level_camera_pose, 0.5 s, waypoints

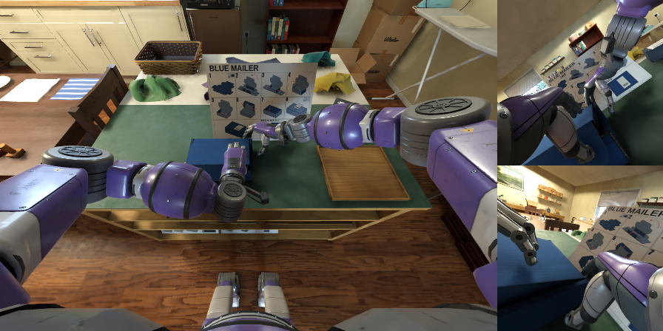R 16 522 434, -41 91 -7, -63 -23 74, 70, tips 15 5 124, 20 90 125, 4 90 125, -12 90 121. L -28 475 317, 0 88 48, 0 48 -88, 66, tips 15 -5 124, 21 -87 125, 4 -86 126, -12 -86 122. Base. Head 0 57. Camera 578, 0 84 54, 100 0 0
R504630359459591493437477574070t500500500i500500500m500500500r500500500 L493619329500588548500548412066t500500500i500500500m500500500r500500500 B500500500 E500500

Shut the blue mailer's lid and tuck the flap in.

R504631359458591493436477573070i500499500r500501501 L493613335500591541500541409052t500496500
